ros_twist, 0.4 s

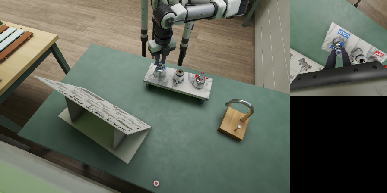R 581 97 162, 1 0 -100, -66 75 -1, 19. Base. Camera 1125 220 719, -51 -19 -84, -34 94 0

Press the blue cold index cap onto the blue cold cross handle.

twist: {linear: {x: 0.000, y: 0.000, z: -0.020}, angular: {x: 0.00, y: 0.00, z: 0.00}}
gripper: {position: 0.000}
cmd_vel: {linear: {x: 0.000, y: 0.000}, angular: {z: 0.000}}
